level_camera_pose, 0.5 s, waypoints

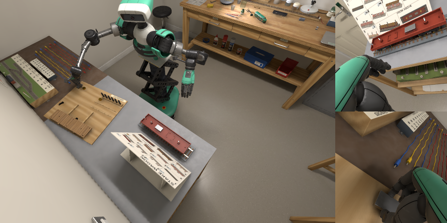R -815 962 925, 0 100 0, -88 0 48, 13, tips 15 27 124, 15 66 125, 7 44 70, -10 40 62, -21 39 56. L 71 797 697, 0 100 1, 26 -1 97, 96, tips 15 12 123, 21 -106 124, 4 -106 125, -13 -107 122, -28 -104 102. Base. Camera 1826, -5 84 55, 100 5 0
R296740481500600500412500548013t500500500i500500500m500500500r500500500l500500500 L518699424500600501526499597096t500500500i500500500m500500500r500500500l500500500 B500500500

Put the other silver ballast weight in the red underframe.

R308722470504600496402505521000t501519494i503480493m500500494r500500496l500501496
